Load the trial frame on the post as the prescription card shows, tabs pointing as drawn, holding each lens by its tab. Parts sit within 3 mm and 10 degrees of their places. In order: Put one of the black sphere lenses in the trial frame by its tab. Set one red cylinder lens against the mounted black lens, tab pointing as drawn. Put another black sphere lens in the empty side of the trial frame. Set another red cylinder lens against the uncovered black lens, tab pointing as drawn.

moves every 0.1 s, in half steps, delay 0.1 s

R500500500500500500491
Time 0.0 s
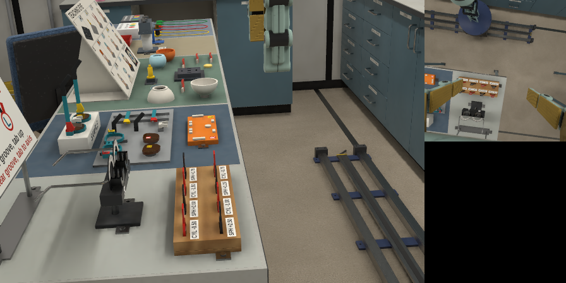C522 R516550454500600500503500400176e604412511

R496504502
R489510505500502500464
R477520508500506500500
R467530513500512500460
R455542517500522500464
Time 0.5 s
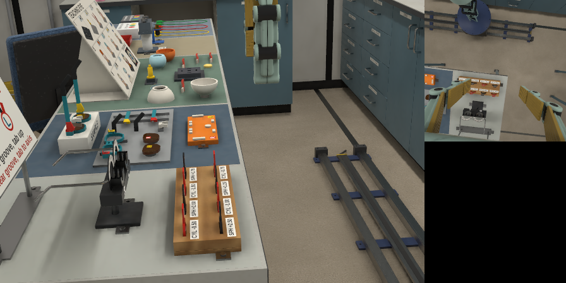C522 R512553455500600500500500400134e602413511

R446550521500530500460
R442554523500536500460
R440554523499536503460
R440554523500536504460
R441554525500538504460
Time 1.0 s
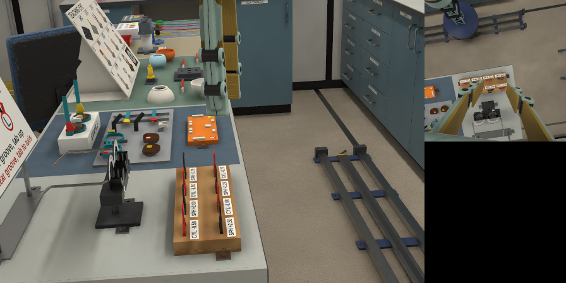C522 R497566461501600500470500404062e588422510

R440554523499538503460
R440554523501536502500
R446550521501530502500
R453544518500524504500
R463532515500516504500
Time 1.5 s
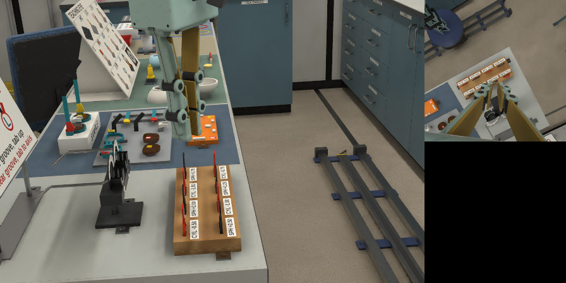C522 R482581467502600500442501419015e573434509

R476520509
R487512506
hold
R500500500
hold
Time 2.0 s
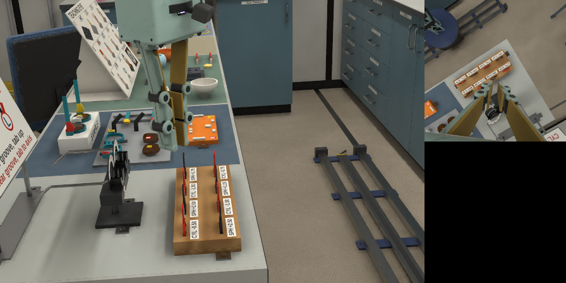C522 R478585469501600500438500422015e569438510

hold
R500502500500502500500
R501506502500506500500
R503510501500510500500
R503512501500516500500
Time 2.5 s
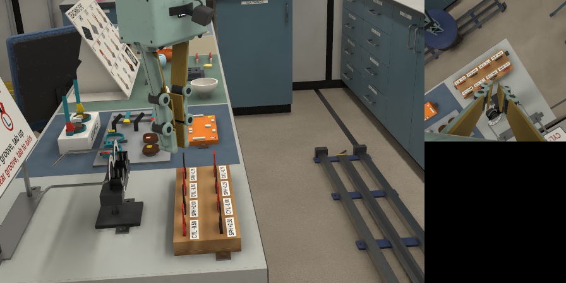C522 R478586469500600500435500424015e569439510

R503514501500524500500
R504516503500530500500
R505516502500534500500
R504516503500536500500
R503518501500538500500
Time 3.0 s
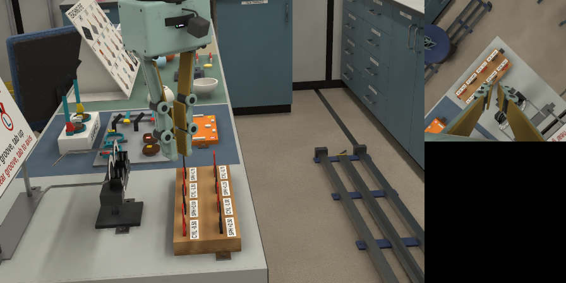C522 R479590469500600500418500443015e568439509

R503518501500538500500
R503518501500536500500
R504516503501536502500
R503516501501536502500
R503516501500534500500
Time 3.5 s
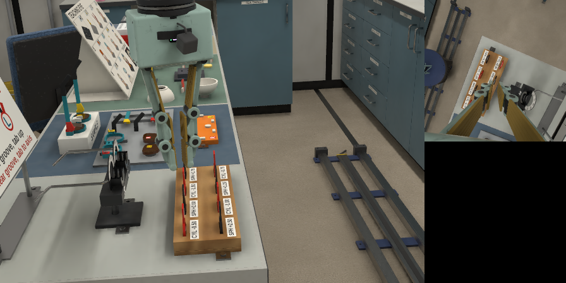C522 R479594470500600500403500475015e567441509

R501518502500530500500
R501520502500524500500
R502520499500514500500
R500522500500506500500
R500514500
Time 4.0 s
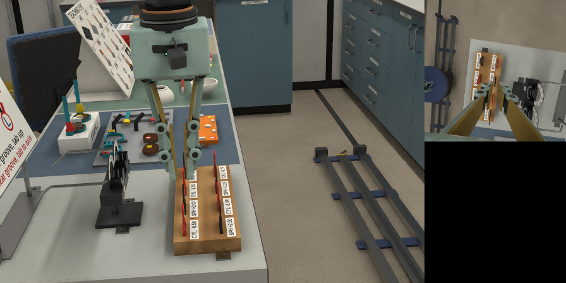C522 R480600470500600500400500497015e565443508

R500506500
hold
hold
R500502500
R500512500
R502522499
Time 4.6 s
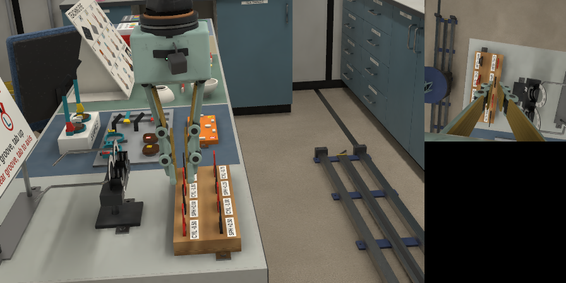C522 R480601470500600500400500497015e565444508

R502524499
R500520500
R498512501
R500508500
hold
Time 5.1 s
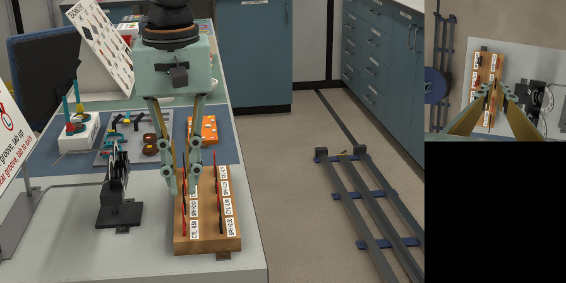C522 R480606470500600500400500497015e563446507

R500500500498500501485
hold
R500500500500500500500
hold
hold
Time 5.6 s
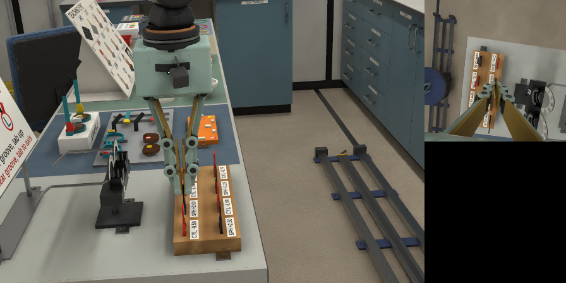C522 R480606470500600500400500497002e563446507

hold
R501500502
R501492502
R500482500
R500466500
R500454500
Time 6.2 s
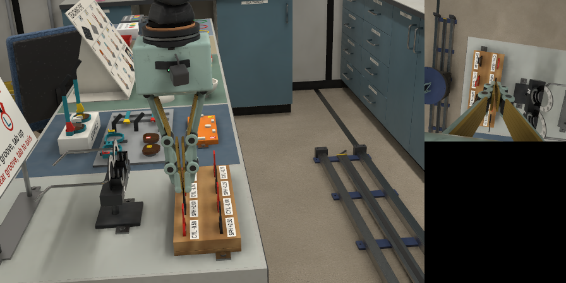C522 R480605470500600500400500497001e563445507

R497434499
R490420498
R469414499
R445424499
R416452500
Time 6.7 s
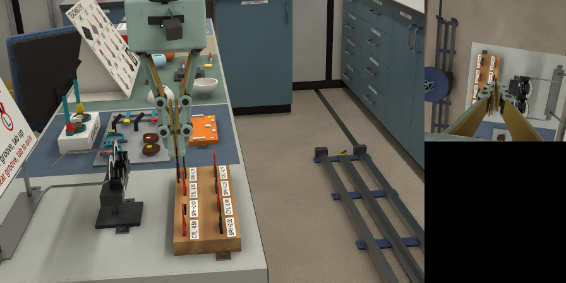C522 R477586470499600500400499497001e569438510

R402480497
R408506497
R427514499
R451514499
R471516498
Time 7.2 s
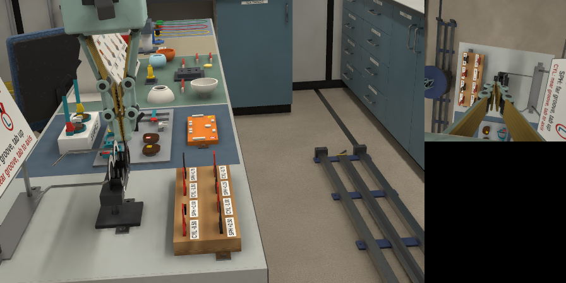C522 R455580469502600500400502497001e556453510

R488510499
hold
R500500500
hold
hold
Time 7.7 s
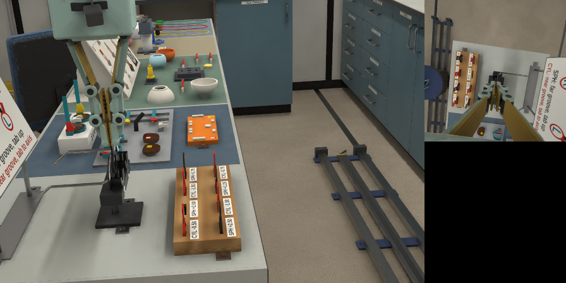C522 R452582469500600500400500497001e554455510

hold
R500504500
R500508500
R498512501
R498512501
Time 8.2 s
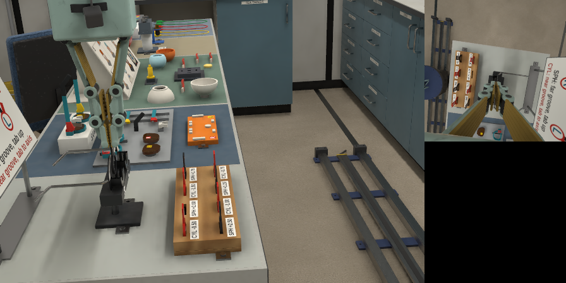C522 R451583469500600500400500497001e554456510

R500512500
R502510499
R500510500
R500512500
R500510500
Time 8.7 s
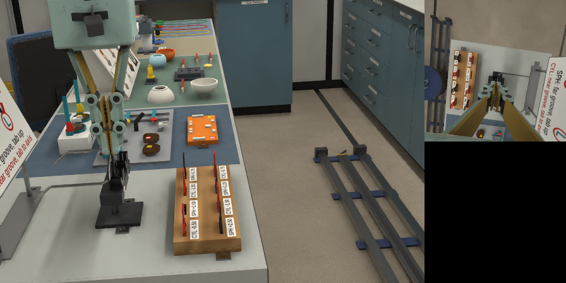C522 R451586469500600500400500497001e553457509

R500506500
hold
hold
R500500500
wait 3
R500500500500500500510
R500500500500500500509
hold
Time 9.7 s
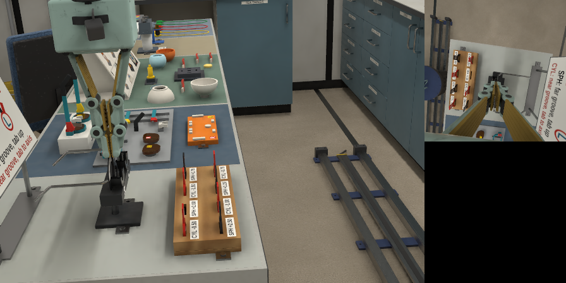C522 R451587469500600500400500497001e553457509

hold
hold
R500496500
R498488501
R498476501
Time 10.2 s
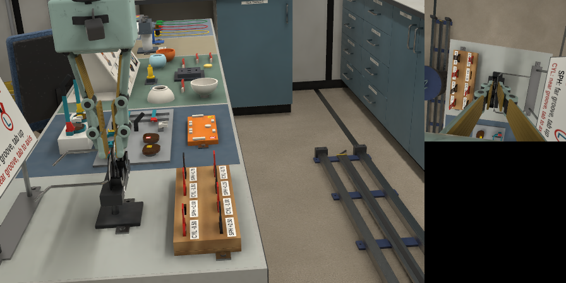C522 R451587469500600500400500497015e553457509

R503470501
R529472500496500500500
R557482500491500500500
R586494504482500500500
R602510505472500497500
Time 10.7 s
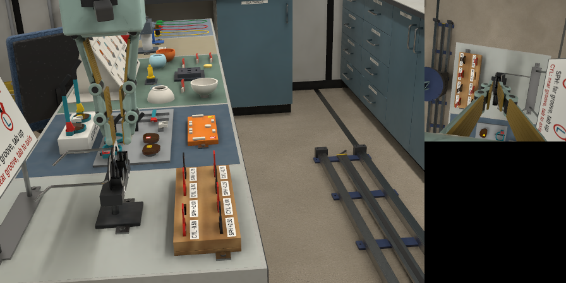C522 R457581469500600497400500497015e558449512

R607520507468500497500
R607522507465500496500
R602534505464500495500
R589548507467500496500
R562558506475498494500
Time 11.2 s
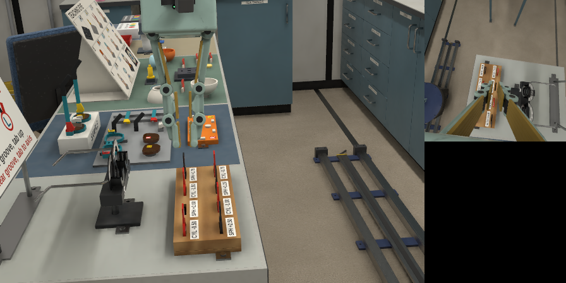C522 R485586471499595470400498497015e572430524

R537560505484498494500
R516550501
R506532499
R502514499
hold
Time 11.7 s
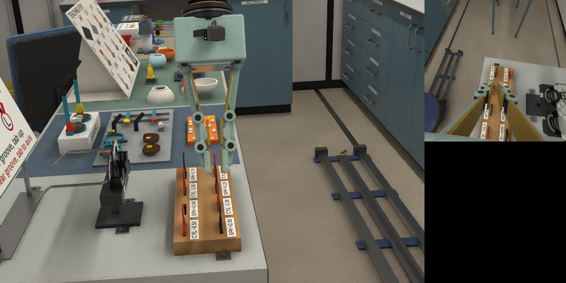C522 R495599471501591458400499497015e568433528

hold
hold
R500512500
R501522502
R500526500
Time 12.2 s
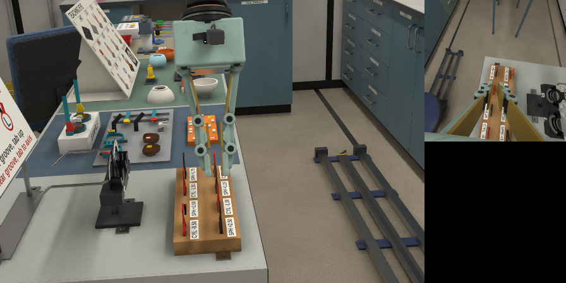C522 R495601471501591458400500497015e567434528

R500520500
R502514499
R502510499
hold
hold
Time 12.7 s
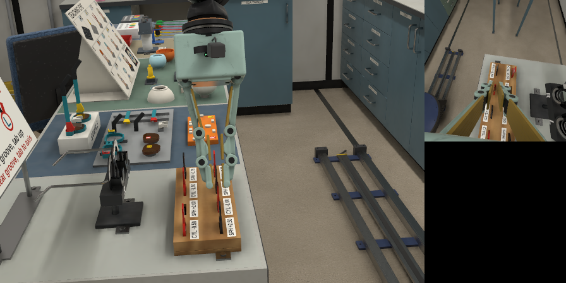C522 R495606471501591458400500497015e565437527

hold
R500500500500500500485
hold
hold
hold
hold
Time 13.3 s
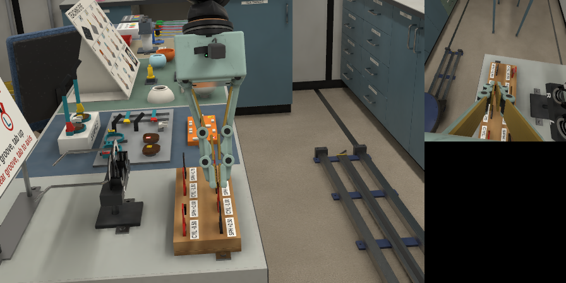C522 R495606471501591458400500497002e565437527

hold
R500496500
R500486500
R501474502
R501462502
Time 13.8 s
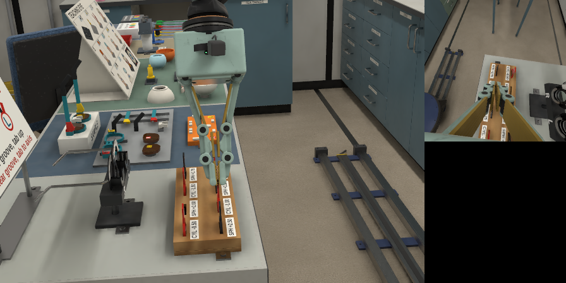C522 R495604471501591458400500497001e565436527

R499448498503500501500
R496432495509500500500
R492432488520500500500
R487444482530498499500
R477458480538498500500
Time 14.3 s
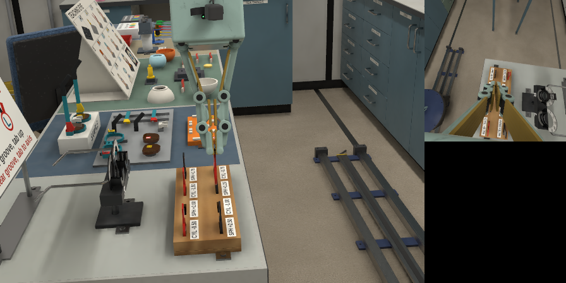C522 R494588470501594466400500497001e574428526

R468466479538500502500
R462474480538500502500
R455484479538500502500
R450494479539500504500
R449500482539500504500
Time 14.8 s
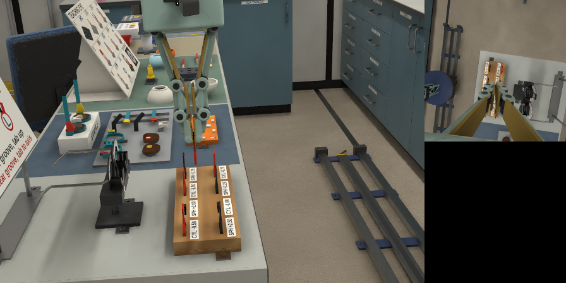C522 R485581465502600499400502496001e575432511

R448506483539500504500
R448510483539500504500
R448514483540500506500
R448514483540498506500
R449516484539498504500
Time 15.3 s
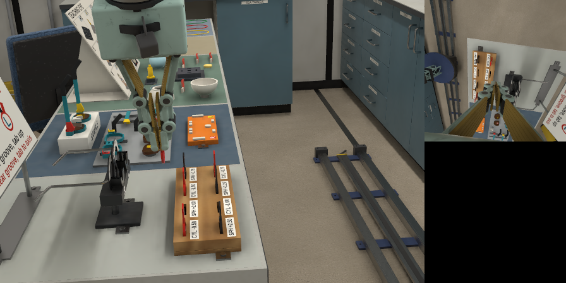C522 R471582460501595532400501497001e565453492

R450518488539498504500
R450520488533498504500
R447522491526498503500
R452522496517500503500
R464520499
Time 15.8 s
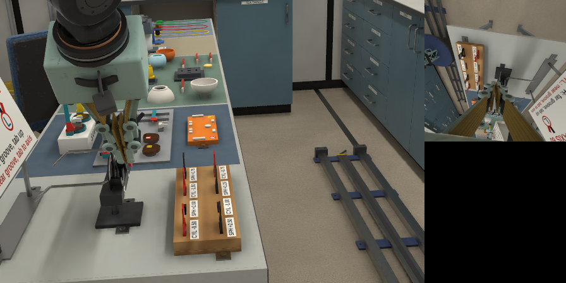C522 R458586457500583555400501497001e554484475

R480512500
hold
hold
hold
hold
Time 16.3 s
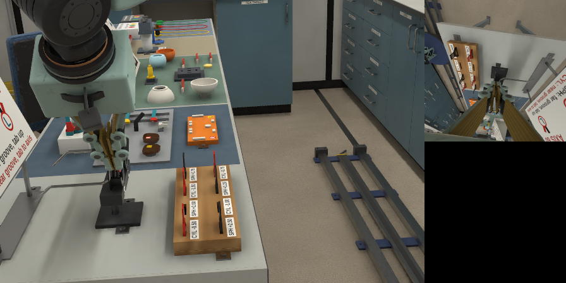C522 R454588457498582558400500497001e551494473

R500504500
R498508501
R498512501
R500512500
R500510500
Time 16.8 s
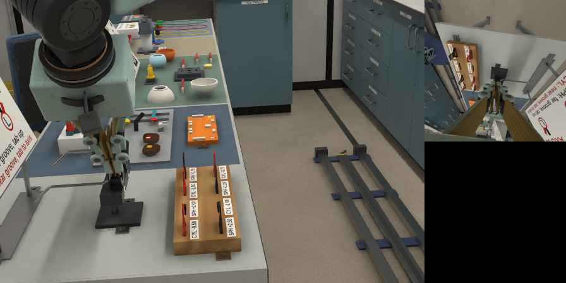C522 R454589457499582558400500497001e551495473

R500510500
R500512500
R500512500
R500512500
hold
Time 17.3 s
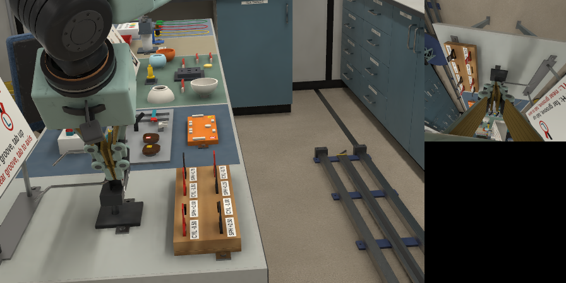C522 R454592457498582558400500497001e550496473

hold
hold
R501500502500500500510
R501500502500500500509
hold
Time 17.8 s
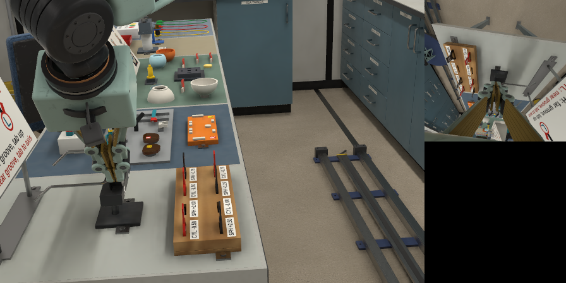C522 R454593457498582557400500497006e550496473

hold
hold
R499494498
R500486496
R500476491
R502466490
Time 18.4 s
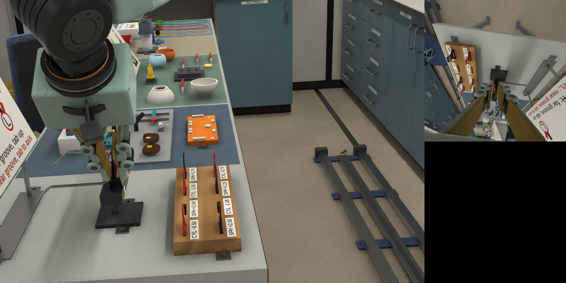C522 R454591457498582557400500497015e551495473

R507452497497500499500
R516444506494500501500
R529460520487500500500
R541486531482500500500
R546500538481500498500
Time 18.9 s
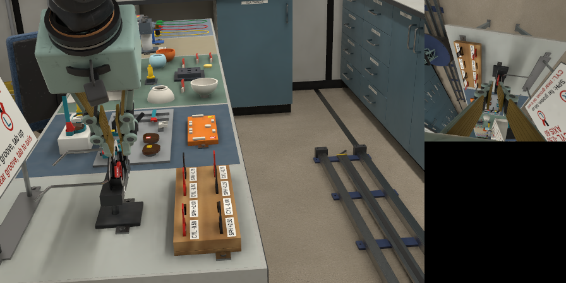C522 R457581457498584554400499497015e555482476

R554502541477500498500
R560506547472500497500
R566508555470502497500
R571510557467502496500
R573514561465502496500
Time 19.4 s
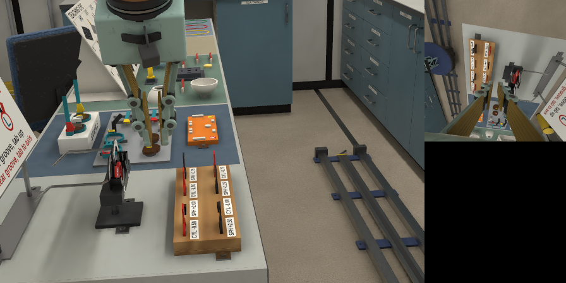C522 R472582470497593536400499496015e566451493

R573516561465502496500
R566528555465502496500
R558546548469500495500
R545554539475500494500
R524556522485502496500
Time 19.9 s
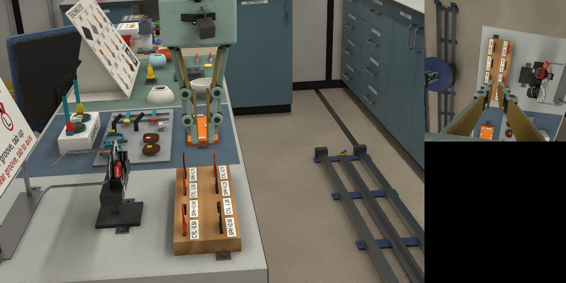C522 R491590485498600507400498496015e576430514

R510548511492502497500
R504534503
R500518500
hold
R500502500
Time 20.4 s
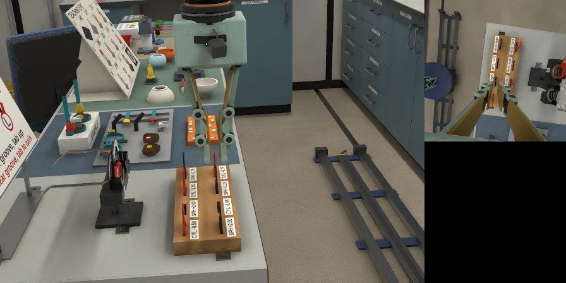C522 R494601488500600500400500497015e572432518

hold
hold
R500512500
R500522500
R498526501
R500520500
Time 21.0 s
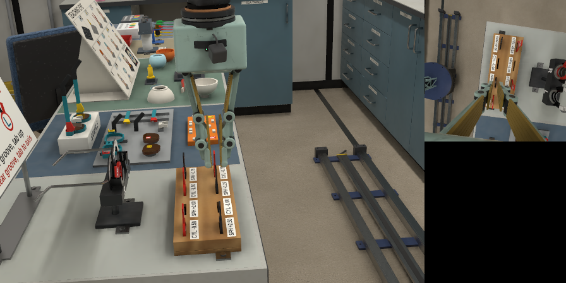C522 R494603488500600500400500497015e571433517

R500514500
R500508500
hold
R500500500500500500485
hold
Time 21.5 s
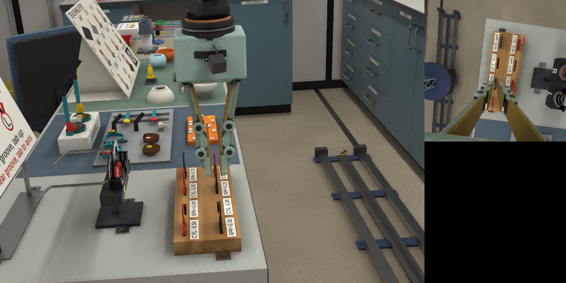C522 R494607488500600500400500497015e569435517

hold
hold
hold
hold
hold
R500492500
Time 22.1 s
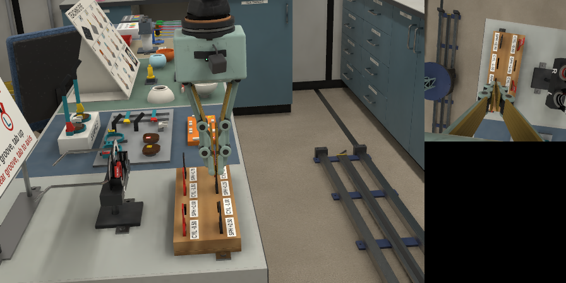C522 R494607488500600500400500497001e569435517

R500480500
R500466500
R500454500
R498440501
R493430499
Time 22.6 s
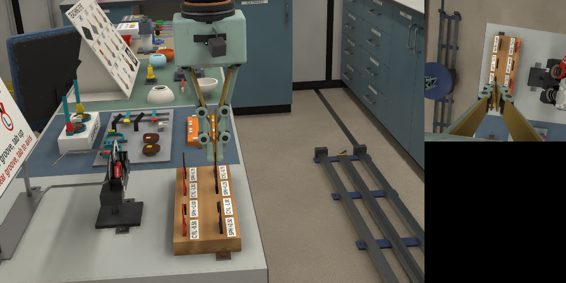C522 R494598488499600500400499497001e573432518

R475424498
R455428499
R430446497
R412468497
R402488497
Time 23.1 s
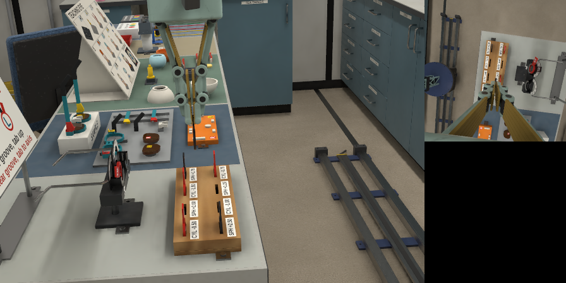C522 R483580487500600500400500497001e575428521

R402498497
R404504498
R409508499
R424512498
R442514498
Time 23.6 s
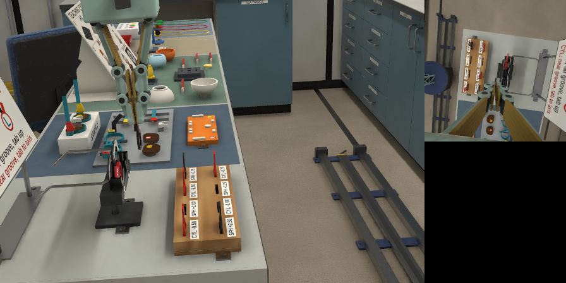C522 R458580487502600500400502497001e560444520

R462514498
R478512499
R491508500
R496502500
hold
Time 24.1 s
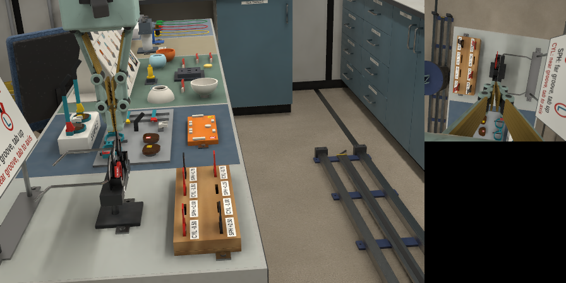C522 R451582487500600500400500497001e554451519

hold
hold
R500506500
R499510498
R499512498
R500512500
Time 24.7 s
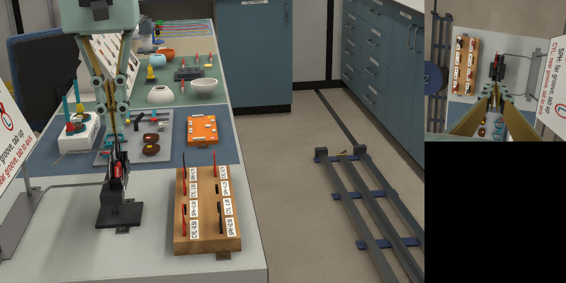C522 R451584486500600500400500497001e554451519

R500512500
R500512500
R500512500
R500512500
hold
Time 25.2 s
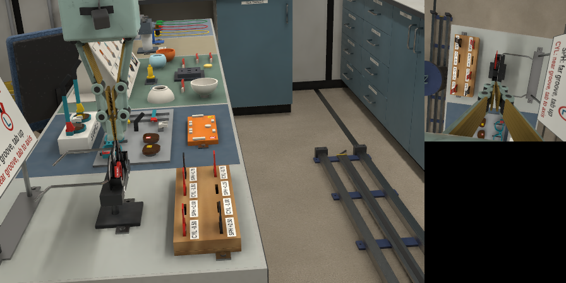C522 R451587486500600500400500497001e553453519

hold
R500502500500500500510
R500502500500500500509
hold
hold
hold
